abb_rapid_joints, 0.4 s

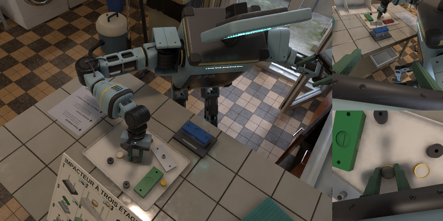R joints 116 81 -88 121 -105 81 58, 464 -424 23, 30 -9 -95, -30 -95 0, 29. L joints 61 64 19 123 -40 92 -25, 316 283 286, 5 -89 -45, -100 -4 -3, 110. Torso joints 389. Base. Camera 949 -439 950, -60 15 -78, 16 98 6
T_ROB_R: MoveAbsJ [116.2,81.5,-87.6,121.1,-105.5,80.7,58.4], vmax, fine, tool0;
T_ROB_R: g_MoveTo 28.6;
T_ROB_L: MoveAbsJ [60.5,64.0,19.4,122.7,-40.1,91.7,-25.1], vmax, fine, tool0;
T_ROB_L: g_MoveTo 110.0;
Set_torso [389.1];
Set_base [0.0,0.0,0.0];

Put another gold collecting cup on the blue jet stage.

T_ROB_R: MoveAbsJ [124.8,79.2,-86.3,123.7,-99.3,88.7,60.5], vmax, fine, tool0;
T_ROB_R: g_MoveTo 22.6;
T_ROB_L: MoveAbsJ [60.3,63.9,19.5,122.7,-40.2,91.8,-25.2], vmax, fine, tool0;
Set_base [0.0,0.2,0.0];
